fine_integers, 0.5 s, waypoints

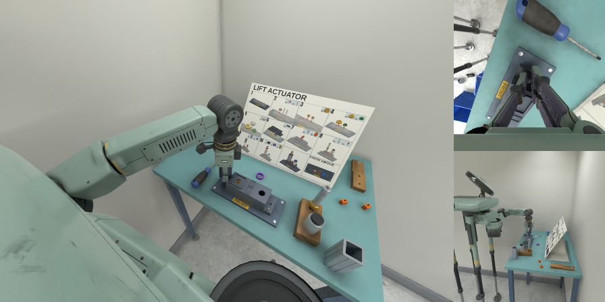R 500 226 61, 0 0 -100, 87 49 0, 7. Base. Camera 226 45 486, 62 40 -68, 54 -84 0
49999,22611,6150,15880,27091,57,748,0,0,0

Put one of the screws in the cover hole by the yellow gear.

50117,22687,5616,15884,27071,65,0,-2,4,-1
